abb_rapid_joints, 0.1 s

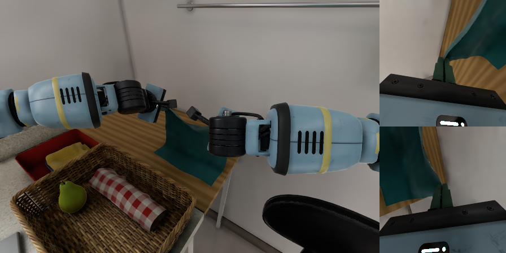R joints 118 15 -99 102 37 -80 18, 603 -5 1088, 85 3 -53, 52 -23 83, 2. L joints 120 42 -102 94 48 -47 -34, 697 201 1094, 82 -14 -55, -51 23 -83, 2. Torso joints 458. Base. Head 10 35. Camera 168 15 1392, 81 14 -57, 17 -99 0
T_ROB_R: MoveAbsJ [118.4,15.4,-99.3,101.9,37.4,-80.0,18.0], vmax, fine, tool0;
T_ROB_R: g_MoveTo 1.8;
T_ROB_L: MoveAbsJ [120.2,41.5,-102.5,94.0,48.1,-47.0,-33.9], vmax, fine, tool0;
T_ROB_L: g_MoveTo 1.8;
Set_torso [458.5];
Set_base [0.0,0.0,0.0];
Set_head [9.9,35.0];

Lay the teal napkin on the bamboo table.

T_ROB_R: MoveAbsJ [116.6,15.9,-100.4,99.7,35.0,-77.4,17.7], vmax, fine, tool0;
T_ROB_R: g_MoveTo 0.1;
T_ROB_L: MoveAbsJ [117.8,39.3,-102.3,90.4,46.0,-45.0,-33.2], vmax, fine, tool0;
T_ROB_L: g_MoveTo 0.0;
Set_head [9.8,34.8];
